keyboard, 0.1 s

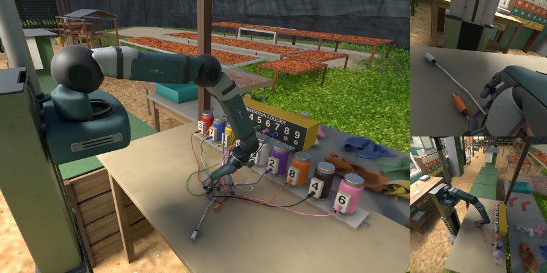R 58 649 750, -1 92 -39, -100 -1 0, 25, tips 16 19 107, 16 75 108, 6 43 74. Base. Camera 1540, 0 46 89, 100 0 0

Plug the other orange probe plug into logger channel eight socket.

> a1 f2 s6 e1 x6 thumb 1 2 0 index 1 -2 0
